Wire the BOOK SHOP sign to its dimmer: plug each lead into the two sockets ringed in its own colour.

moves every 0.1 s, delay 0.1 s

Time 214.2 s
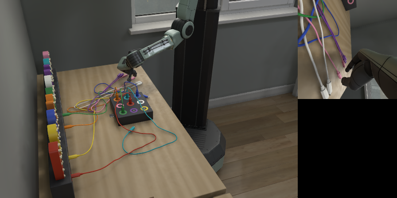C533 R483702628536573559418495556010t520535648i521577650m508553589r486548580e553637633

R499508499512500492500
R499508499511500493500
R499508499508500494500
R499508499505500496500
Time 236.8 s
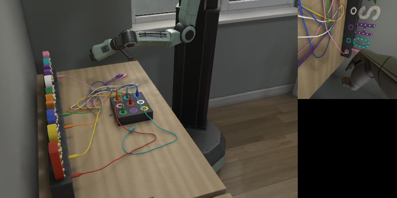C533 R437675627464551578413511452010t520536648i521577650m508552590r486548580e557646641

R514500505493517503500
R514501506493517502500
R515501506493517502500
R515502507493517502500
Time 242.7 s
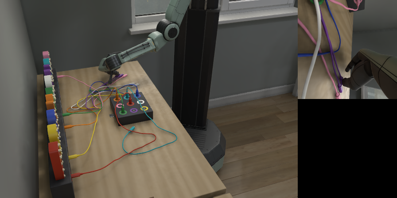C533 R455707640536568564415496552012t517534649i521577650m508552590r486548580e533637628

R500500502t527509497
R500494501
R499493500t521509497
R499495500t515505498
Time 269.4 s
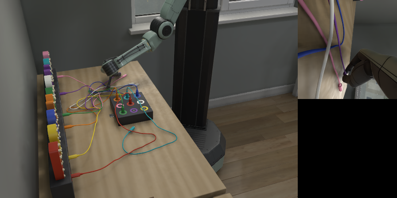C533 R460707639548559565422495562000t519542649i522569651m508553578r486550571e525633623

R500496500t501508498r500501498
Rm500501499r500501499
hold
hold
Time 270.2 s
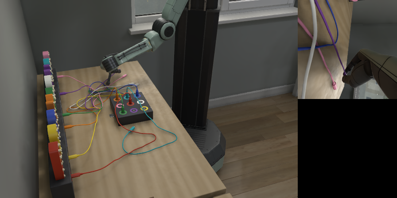C533 R460701639548559565422495562001t519541649i522569651m508554576r486551568e528634624

R501469498498500505500t501510497
R502465498497499507500t501512497i501489497
R504465496496498508500t501513496i501487496
R505466494495496509500t502514495i502485495
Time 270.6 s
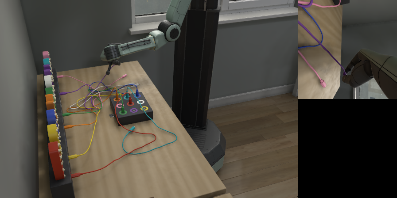C533 R461687638542566562422491562000t519542649i522569651m508554576r486551568e535638628

R506466491495495511500t502516495i503483494r500501499
R510469482494494513500i503482494
R513473473493493514500t502516495i503483494
R515478466491494514500
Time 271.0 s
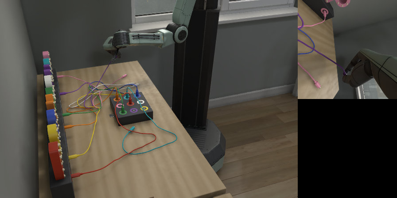C533 R463674632523578558420482557000t519542649i522569651m508554576r486552567e546642632

R516484462490495514500
R516489461489496514500
R516492462487497513500
R516495462486498513500
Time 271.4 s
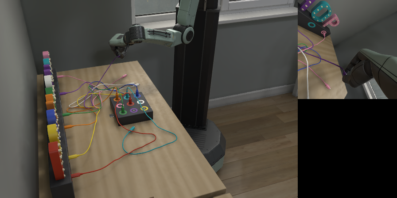C533 R469667615500589546421472554000t519542649i522569651m508554576r486552567e554644633

R516497461485499512500
R516498461485500511500
R516499460484501510500
R516499458483502509500
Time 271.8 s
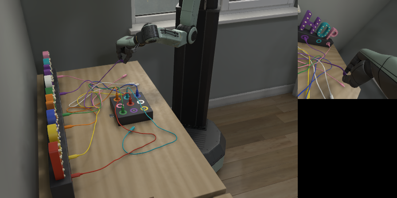C533 R475666597482595526425470559000t519542649i522569651m508554576r486552567e559645634

R516500457483503509500
R516501456483504508500
R517500455483505507500
R518500453484506507500
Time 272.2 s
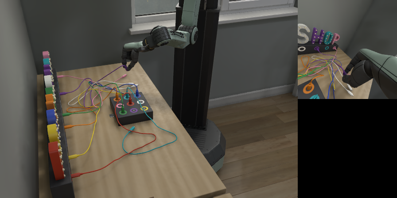C533 R481666577470595503433476570000t519543649i522569651m508554576r486552567e560645631

R518501451484505507500
R518501450484505507500
R518501451485505506500
R518504451488506505500
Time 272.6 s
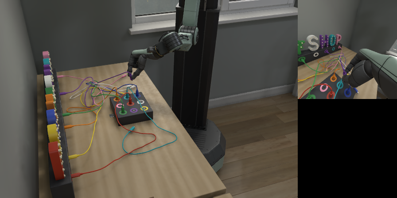C533 R488666554458589484442487580000t520543648i522569651m508554576r486552567e560643622

R516510452490508503500
R510525462491508502500
R503538475492506503500
R497539487493504503500
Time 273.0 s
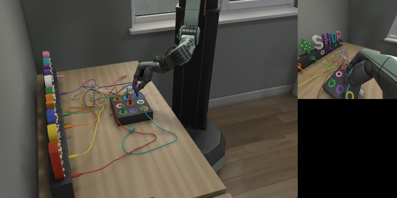C533 R493674536451584477452495588000t520543648i522570651m508554576r486552567e560638608

R493532494494501502500
R494523498496500501500
R497515500
R499507500
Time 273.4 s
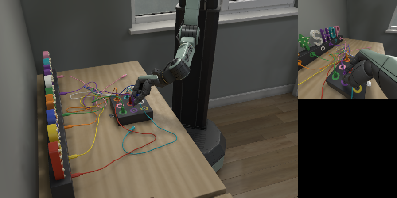C533 R491687533447580473455500589000t520543648i522569651m508554576r486552567e559636605

R500503500t500511497i502487496m500500499
Rt499507498i501491497
Rm500501500
Rm500500501r500499501
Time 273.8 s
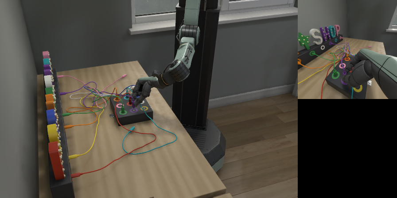C533 R491688532447580473454500589000t520543649i522570651m508554575r486552567e559636605

hold
hold
R500502500
R500504500499500500500
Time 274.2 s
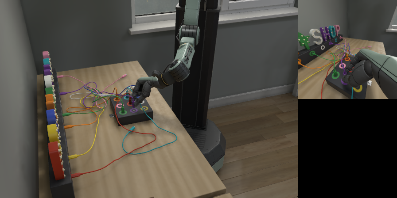C533 R491688532447580473454500589000t519543649i522570651m508554576r486551568e559636605

R500504500
R500504501
R500504500
R500503500
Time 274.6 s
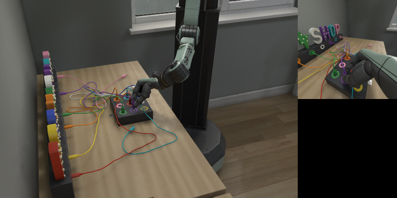C533 R491690533447580472454501589000t519543649i522570651m508554576r486551568e559637605

R500503500
R500503500
R500503500
R500503500
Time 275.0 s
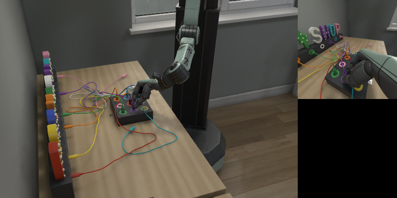C533 R491692533447580472454501589000t519543649i522570651m508554576r486551568e559636605

R500504500t500509497i501490497
R500505500500500500500t500510497i502488497
R500505500t500512496i502487496
R500505500t500513496i502485495r500500499
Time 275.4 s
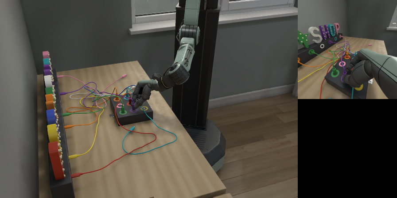C533 R491692533447580472455501589000t520543648i522570651m508554576r486551568e559636605

Rt500514495i502483494m500500499
Rt500516495i503482494
Rt500515495
hold
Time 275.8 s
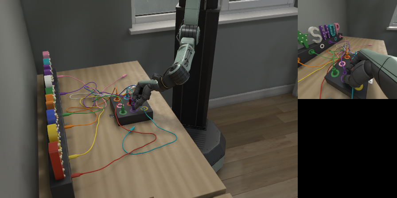C533 R491693533447580472455501589000t520543648i522569651m508554576r486551567e559636605

Rr500501500
Rt500519493i502479492m500500501
R500504500t501528489i504471487r500500501
R501505500t502529488i505470486
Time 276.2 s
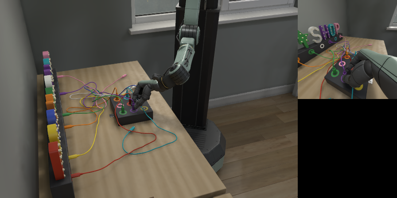C533 R491693533447580472455501589000t520543648i521569651m508554576r486552567e559636605

R501506500
R501507500m500500499
R501508499
R500508499
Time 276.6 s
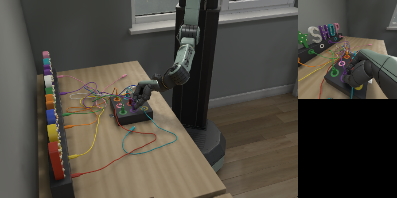C533 R491693533446580472455501589000t520544648i521569651m508554576r486551568e559636605

R500509499
R500510500
Rt503527489i506468486r500500499
R500508500
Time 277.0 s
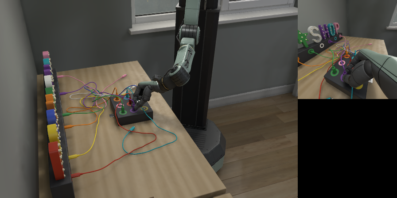C533 R491694533446579472455501589000t520544648i521569651m508554576r486551568e559636605

R500509500
R500510500
hold
hold
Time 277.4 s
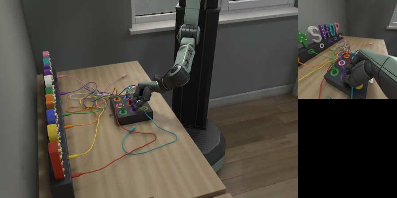C533 R491694533446579471455501589000t521544648i522569651m508554575r486551567e559636605

R500505500t502525490i505472487m500500501r500500501
R500501500t500512496i502486494m500501504r500498505
R500501500t499497499i500502498m500499510r500497508
R501501500t499492500i499508499m500499508r500499507
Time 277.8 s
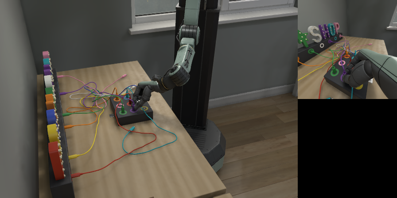C533 R491694533447580472454501589000t520543648i521569650m508554578r486550570e559636605

Rt499492501i499508500r500499507
R502499501t499494501m500500503r500500505
R505498502t500498501
R507496504i499500500m499500503
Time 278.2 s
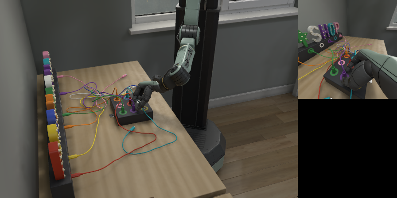C533 R492694533447580472454501589011t519535649i521577650m508553586r486549579e560637605

R510492506i500499500
R513487508m500500502
R513483507m500500502
R511483506
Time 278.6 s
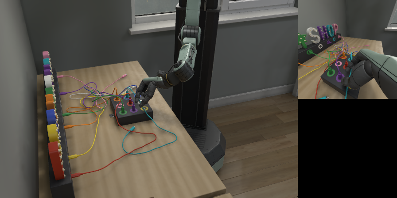C533 R497689535447580472454501589011t519535649i521577650m508553588r486549579e562638609

R507487504
R504493502
R501498501
hold
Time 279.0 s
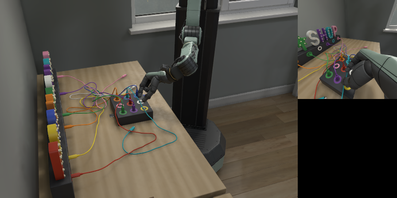C533 R499685537447580472454501589011t519535649i521577650m508553590r486549579e563640612

R500500500
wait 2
R500494500
R500490500
R500491500
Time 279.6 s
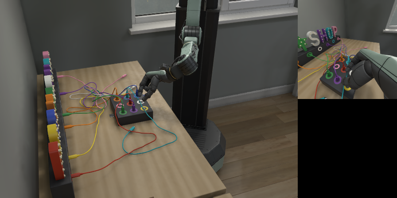C533 R499683537447580472454501589011t519535649i521577650m508553590r486549579e563640612

R500495500
R500497500
hold
hold
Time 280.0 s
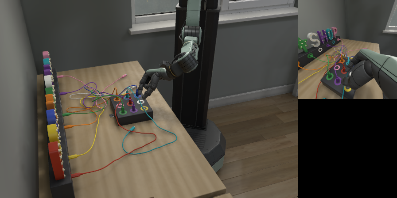C533 R499681537447580472454501589011t519535649i521577650m508553590r486549579e563640612

hold
Rt500499500i500502501
Rt500489502i499514503
Rt499472502i498531502
Rt500463500i499537499
Rt501465497i500532495
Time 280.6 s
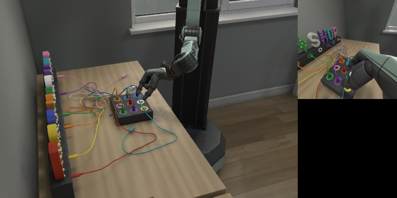C533 R499681537447580472454501589031t519523651i520593653m508553590r486549579e563640612

Rt501477496
hold
Ri500503499
Ri500501500
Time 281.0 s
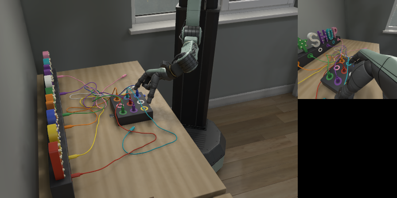C533 R499681537447580472454501589081t520488648i520624648m508553590r486549579e563640612

hold
hold
R500493500t500503501i500491502
R499487501t500507501i500488501
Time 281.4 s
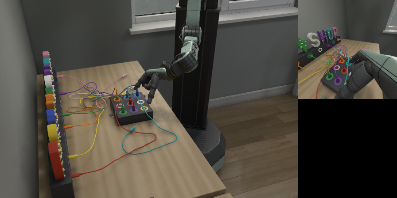C533 R499681537447580472454501589083t520487647i520625648m508553590r486549579e563640612

R497485506502498498500t500510501i500490501
R495487511505495495500t500511500i500493500
R493490513509493493500t500510500i500492500
R492493514511490492500t500510500i500490500
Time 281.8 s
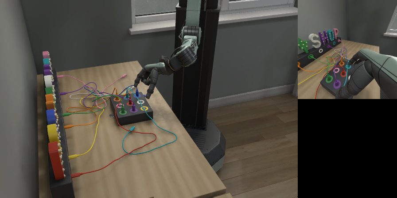C533 R499675540451583473451500587066t520497649i520612650m508553590r486549579e563640613

R492495515511488491500t500510500i500489495
R492496515510488491500t500510496i500490489
R492496514510487492500t500511489i501490485
R493496513510486492500t501510484i502491486
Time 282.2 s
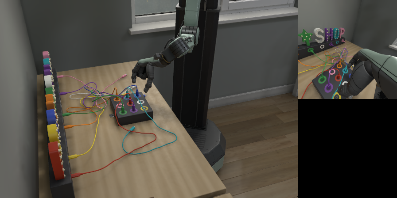C533 R496673546467592480437495577045t520510648i520597645m508553590r486549579e561641617

R493497513510486492500t501508484i502491491
R493498512510487492500t502508490i502491496
R493498512510487492500t501509496i501494499
R493498512509487491500t501510499i501495500
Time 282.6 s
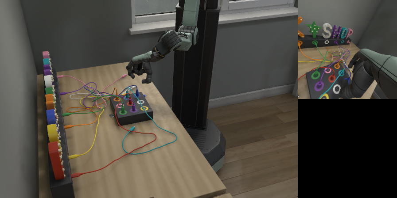C533 R494672553483598489421493561027t522523630i522585630m508553590r486549579e560642621

R493499512509487492500t500507500i500495500
R494499511509486492500t500503500
R494499511509485492500i500497500
R494499511508485492500t500501500
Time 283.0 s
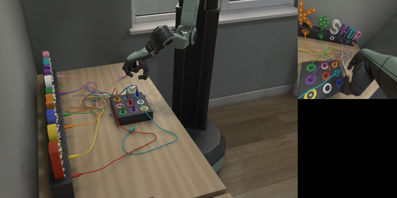C533 R491671558497600501410497543014t522533629i523579630m508553590r486549579e558642622

R493499511508485493500t500503500
R494499511508485493500t500501499i500498499
R494499510508485492500t501504498i501495498m500500497r500500498
R494499510508485492500t500500499i500500501m500499500r500499500
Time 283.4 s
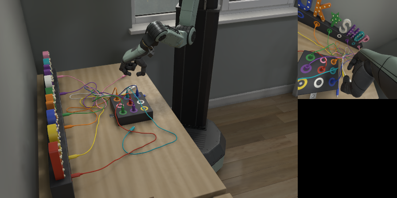C533 R489671564508599514402505521012t522534629i523577630m508553590r486549579e556643623

R494499510507485492500t500502500i500498500m500500499
R494499510507485492500t500500501i500502501m500500502
R494500510506485492500r500500501
R494500510506484493500i500502500
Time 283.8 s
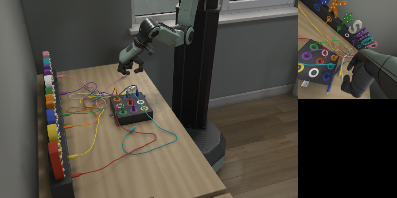C533 R487670569515595528401516499009t522536628i524575630m508552588r486548579e553642623

R494500511505483494500
R494500511505483493500
R495500511505484493500
R494500510504484493500
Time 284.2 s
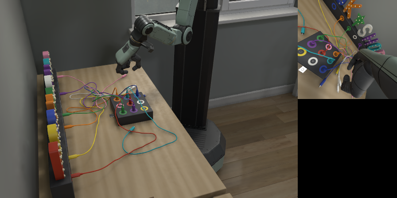C533 R484670574517590539407528476010t523536629i524577630m508552590r486548580e551642624

R494501510504483493500
R494501511503483493500
R495501511503484492500
R495501511502483492500
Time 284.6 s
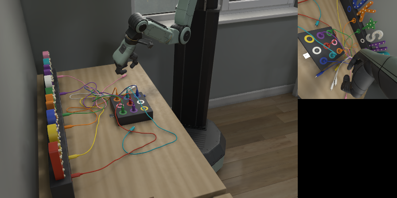C533 R482670579515586549420540455010t523536629i524577630m508552590r486548580e548642625

R494502511501483493500
R494503512500483494500
R494503512499483494500
R494504512498483493500
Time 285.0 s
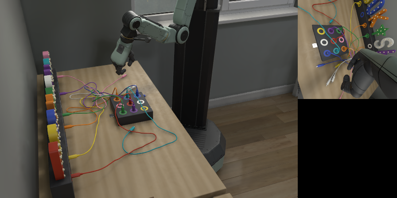C533 R479671584511583554439549437010t523536629i524577630m508552590r486548580e546642627

R494506513498483493500
R494507513497483493500
R494509512496484492500
R494510511495484492500
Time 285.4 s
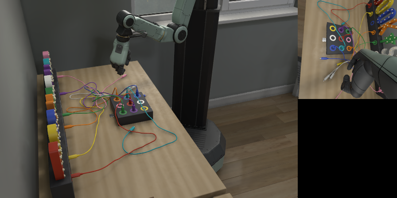C533 R476674590506585553463551422010t523536629i524577630m508552590r486548580e544642630

R495511510495484492500
R495512510494485492500
R496514508494485492500
R497515507494485492500
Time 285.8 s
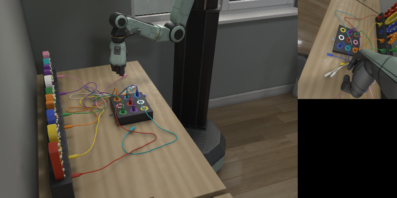C533 R474679594504588547490547412010t523536629i524577630m508552590r486548580e541641633

R497515506493485492500
R498515505492485493500
R499516503492484494500
R499516502492484495500
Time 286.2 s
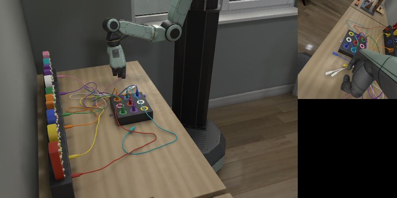C533 R473686597504592538516537409010t523536629i524577630m508552590r486548580e537640635

R499516503492484495500
R499516503492484495500
R499516502491485495500
R499516502491485495500
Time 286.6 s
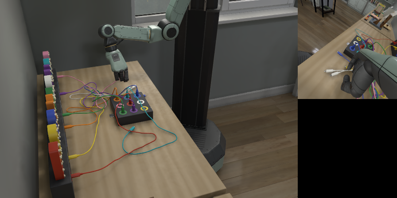C533 R472693597503596528541524412010t523536629i524577630m508552590r486548580e533639635

R499517503491485496500
R500517503491484496500
R500516502494484494500
R499514501498485493500
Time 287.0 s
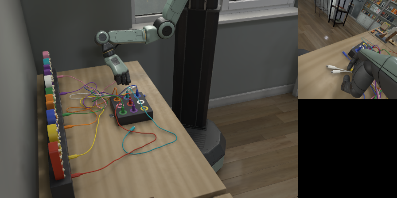C533 R472701598505599515562508422010t523536629i524577630m508552590r486548580e528637635

R499509501501487494500
R500506501501489496500
R500503500501492497500
R500501500501495498500
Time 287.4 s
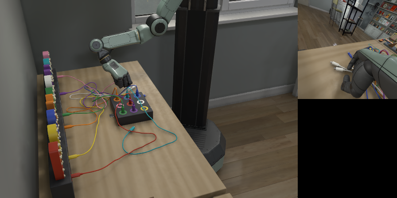C533 R472706598511598515577501436010t523536629i524577630m508552590r486548580e518631632

R500500500501497499500
hold
hold
hold
